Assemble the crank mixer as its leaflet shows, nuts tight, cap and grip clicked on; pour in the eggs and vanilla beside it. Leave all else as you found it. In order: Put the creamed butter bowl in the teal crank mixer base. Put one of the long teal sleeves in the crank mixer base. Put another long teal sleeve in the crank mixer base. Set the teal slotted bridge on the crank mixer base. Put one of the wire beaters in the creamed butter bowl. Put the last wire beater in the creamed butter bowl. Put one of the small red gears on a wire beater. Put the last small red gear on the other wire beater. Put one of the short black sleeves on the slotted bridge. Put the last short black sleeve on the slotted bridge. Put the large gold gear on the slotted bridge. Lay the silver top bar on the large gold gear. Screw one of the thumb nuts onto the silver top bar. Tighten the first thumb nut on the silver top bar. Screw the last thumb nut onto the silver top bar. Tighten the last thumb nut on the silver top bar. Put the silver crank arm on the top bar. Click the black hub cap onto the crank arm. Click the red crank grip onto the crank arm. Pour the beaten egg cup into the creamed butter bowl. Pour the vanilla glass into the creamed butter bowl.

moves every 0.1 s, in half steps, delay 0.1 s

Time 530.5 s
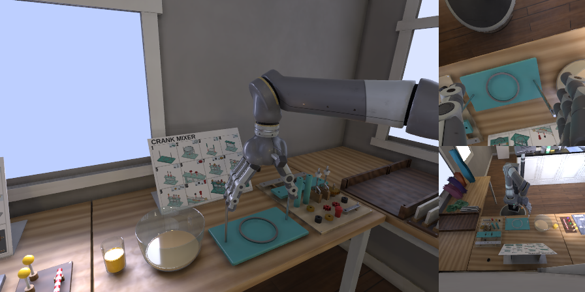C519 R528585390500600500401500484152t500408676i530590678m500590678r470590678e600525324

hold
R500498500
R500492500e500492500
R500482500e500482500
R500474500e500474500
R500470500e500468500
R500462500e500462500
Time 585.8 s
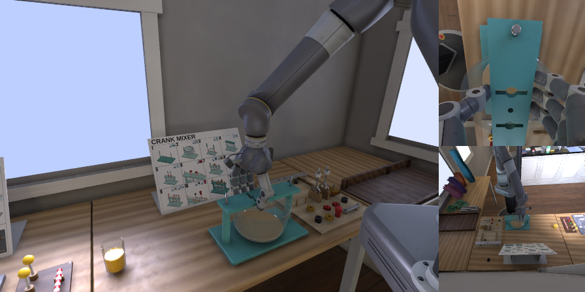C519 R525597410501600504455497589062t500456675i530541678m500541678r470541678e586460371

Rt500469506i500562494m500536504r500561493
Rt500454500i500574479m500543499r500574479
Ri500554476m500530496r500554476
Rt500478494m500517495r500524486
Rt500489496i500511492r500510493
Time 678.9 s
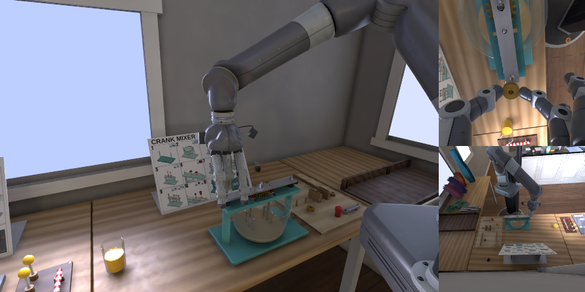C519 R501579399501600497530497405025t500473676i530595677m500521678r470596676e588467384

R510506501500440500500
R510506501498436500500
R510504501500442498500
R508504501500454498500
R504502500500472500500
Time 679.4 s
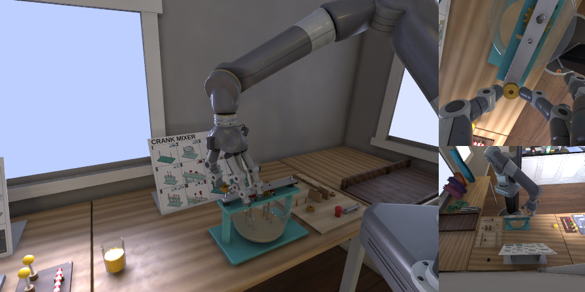C519 R504581399503600498576496435025t500473676i530595677m500521678r470596676e590469388

R502502500500486500500
R502506500
R500512500
R500514500500500500500
R502514500
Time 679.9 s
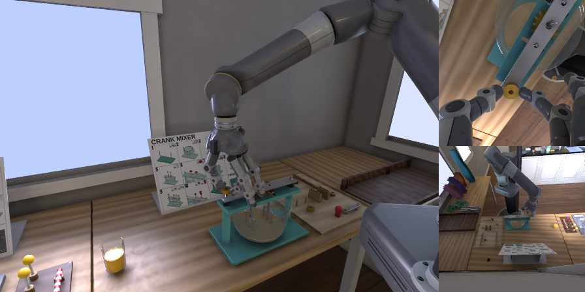C519 R504583399503600498582496443025t500473676i530595677m500522678r470596676e590471390

R500510500
R500506500
R500502500
hold
hold
R500502500500544500500
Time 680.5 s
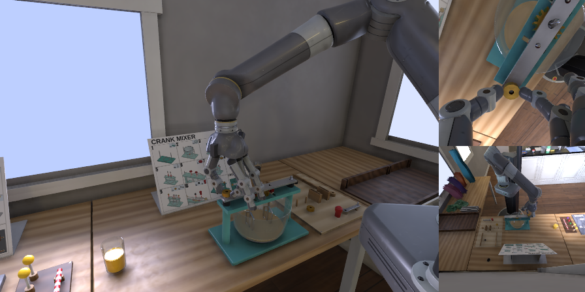C519 R504585399503600498582496443025t500474676i530595677m500522678r470596676e589471390

R500502500500588500500
R500500500500598500500
R500500502500600500500
R500500502500600500500
R500500500500600500500
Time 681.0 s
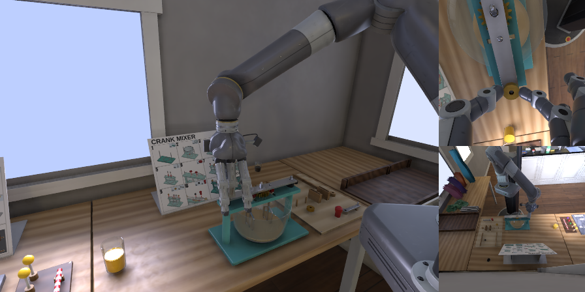C519 R504585399501600496513496401024t500474676i530595677m500521677r470596676e588468386

R502500502500600500500
R502500502500600500500
R502500502502600500500
R502500500502600500500
R502500500500600500500
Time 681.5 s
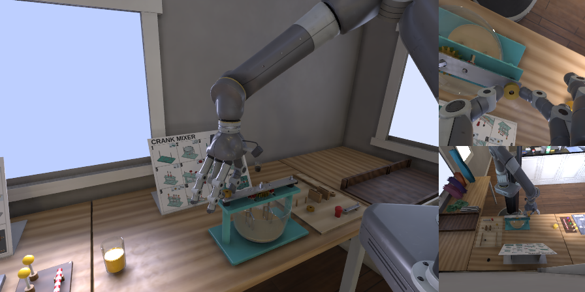C519 R504585400498600498425497434024t500475676i530595677m500522677r470596676e586464378

R502500500500600500500
R502500500500600500500
R502500500500600500500
R504500500500600500500
R504500498500600500500
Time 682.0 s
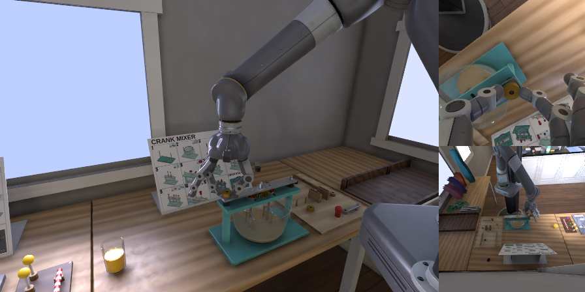C519 R504585400497600501403497526024t500475676i530595677m500522677r470596676e583461370

R502500498500600500500
R502500500500600500500
R502500498500600500500
R502500498500600500500
R502500498500600500500
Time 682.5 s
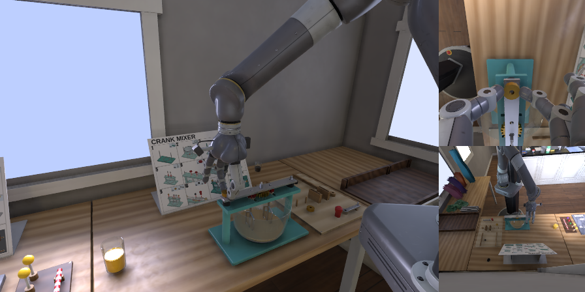C519 R504585400499600503468497595024t500475676i530595677m500522678r470596676e579460364

R502500498502600500500
R500500498500598500500
R500500498500600500500
R500500498500600500500
R500498498500600500500
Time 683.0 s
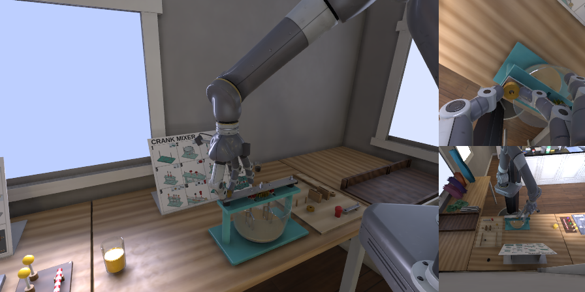C519 R504585399502600502561497579024t500475676i530595677m500522677r470596676e575460359

R500500500500600500500
R498500500500600500500
R498498500500598500500
R500500500502600500500
R500500500502600500500
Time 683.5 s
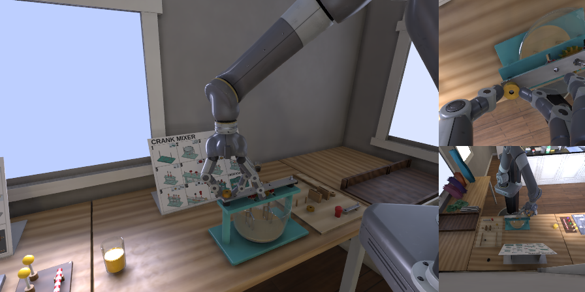C519 R504585399503600499600497494024t500475676i530595677m500522677r470596676e571461355

R500500500500592500500
R500500500500554500500
R500498500500516500500
hold
hold
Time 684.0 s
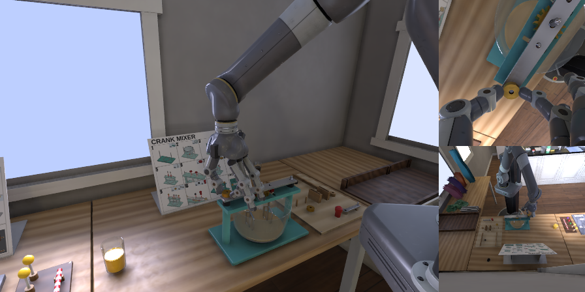C519 R504585399503600498582497443024t500474676i530595677m500521677r470596676e569462351

R500500500t500503499m500494499
R500500500500496500500t500501500m500498500
R500500500500482500500t500499500m500501500
R500500500500464500500t500498500m500502500
R500500500500438500500t500496500m500503500
R502500500500414498500
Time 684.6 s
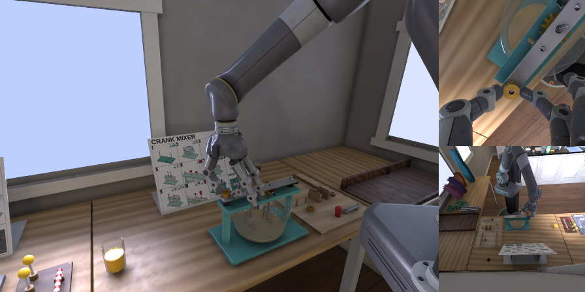C519 R504585399503600498590497456027t500473676i530595677m500523678r470596676e569462352

R502498500500404498500m500502499
R500498500500402498500i500509496m500502500r500508496
R500500500500402498500i500517491m500502500r500516490
R502500500500404500500i500517490r500516490
R502498500500404500500i500513491m500501500r500516489
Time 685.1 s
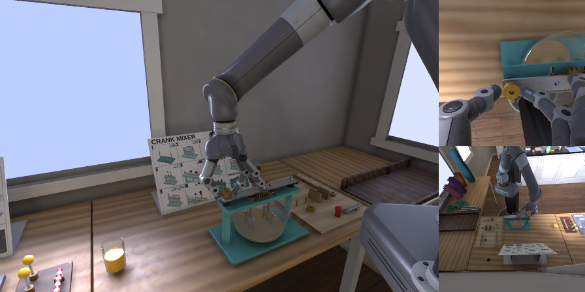C519 R504585399505600502590495544033t500470676i530603673m500526678r470604672e572461356

R502498500500402500500i500511492m500501500r500513491
R500500500500402500500i500511491r500510492
R500500500500404500500i500508493
R502498500500404500500i500504496r500503497
R502500500500402500500i500505496
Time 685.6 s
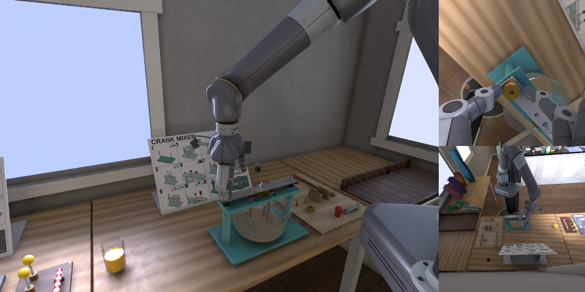C519 R504585399500600505507495600034t500470676i530620661m500528678r470623658e578460360

R500500502500404500500i500503497
R500500500500404500500i500504496
R502500500500402500500i500502498
R502500500500402500500
R500500500500404500500
